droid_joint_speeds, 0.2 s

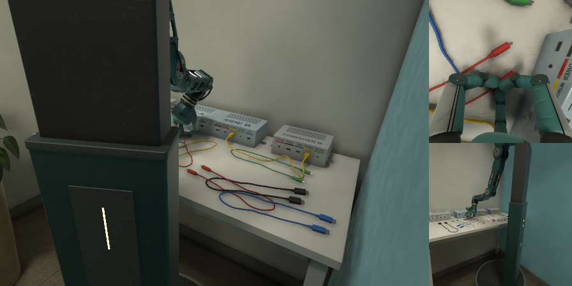R joints 17 13 66 26 -101 14, 450 -26 8, 35 15 -93, 76 -62 19, 2, tips 0 -11 135, 5 3 131, -9 5 135. Torso joints 811. Base. Camera -549 -210 454, 90 5 -43, 7 -100 5

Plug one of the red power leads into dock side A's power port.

[0.00, -0.08, 0.47, 0.04, -0.36, 0.18, 1.00, 0.000, -0.003, 0.006, 0.007, 0.002, 0.007, -0.004, 0.002, 0.007, 0.000, 0.000, 0.000, 0.00]
